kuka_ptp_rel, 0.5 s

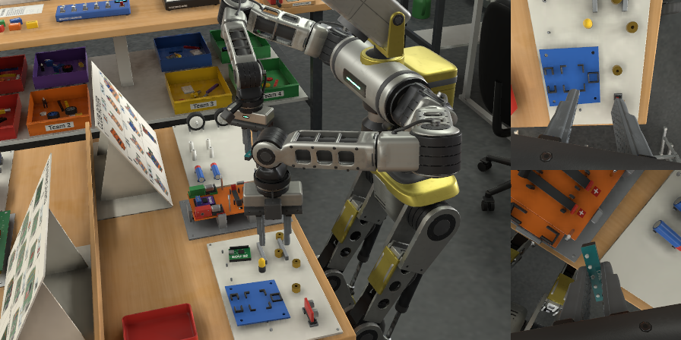R joints 112 35 -109 122 -77 76 38, 345 -102 112, 0 0 -100, 70 -71 0, 13. L joints 123 60 -122 101 -75 85 -74, 436 317 150, 0 0 -100, -94 34 0, 38. Torso joints 400. Base. Camera 769 1293 948, -25 -81 -53, -95 32 -5

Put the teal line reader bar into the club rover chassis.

R: PTP_REL {A1 -7.46, A2 -16.81, A3 2.78, A4 -7.81, A5 -4.11, A6 -1.26, A7 -24.05}
R: GRIP(0.1)
